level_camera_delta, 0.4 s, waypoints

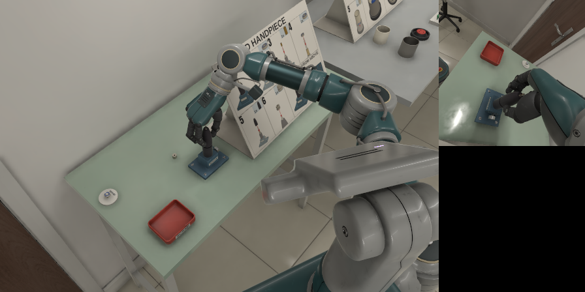R -51 748 651, 0 100 0, -79 0 -61, 23, tips 14 28 124, 25 66 126, 6 67 125, -10 43 56, -22 42 51. Base. Camera 864, -2 77 64, 100 3 0

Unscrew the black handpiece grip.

R500499499500557499508t500496499i500504499m500503500r500500500l500500500 B500500500
